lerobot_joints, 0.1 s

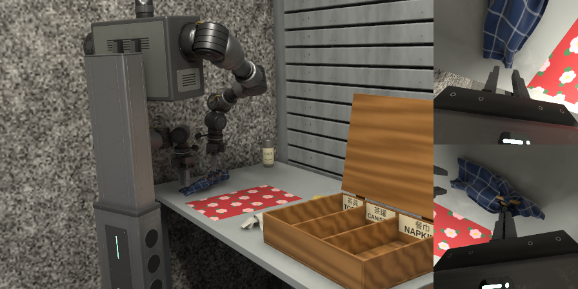R joints 66 -5 -110 71 -61 -14 55, 439 32 87, -3 8 -100, 94 34 0, 2. L joints -10 -3 -21 105 -39 -99 44, 294 84 54, 0 0 -100, -26 -97 0, 28. Torso joints 943. Base. Camera -1256 -1229 639, 79 58 -21, 58 -81 -6
{"right_j1.pos": 66.5, "right_j2.pos": -4.5, "right_j3.pos": -109.6, "right_j4.pos": 70.8, "right_j5.pos": -61.3, "right_j6.pos": -13.8, "right_j7.pos": 55.1, "right_grip.pos": 2, "left_j1.pos": -9.6, "left_j2.pos": -2.5, "left_j3.pos": -21.2, "left_j4.pos": 105.3, "left_j5.pos": -39.3, "left_j6.pos": -99.3, "left_j7.pos": 44.4, "left_grip.pos": 25, "t1.pos": 943.2, "forward.pos": 0.0, "left.pos": 0.0, "turn_left.pos": 0.0}

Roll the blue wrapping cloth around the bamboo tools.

{"right_j1.pos": 66.5, "right_j2.pos": -4.5, "right_j3.pos": -109.6, "right_j4.pos": 70.7, "right_j5.pos": -61.3, "right_j6.pos": -13.7, "right_j7.pos": 55.0, "right_grip.pos": 0, "left_j1.pos": -8.0, "left_j2.pos": -1.4, "left_j3.pos": -23.0, "left_j4.pos": 102.4, "left_j5.pos": -38.6, "left_j6.pos": -97.1, "left_j7.pos": 47.0, "left_grip.pos": 31, "t1.pos": 943.2, "forward.pos": 0.0, "left.pos": 0.0, "turn_left.pos": 0.0}
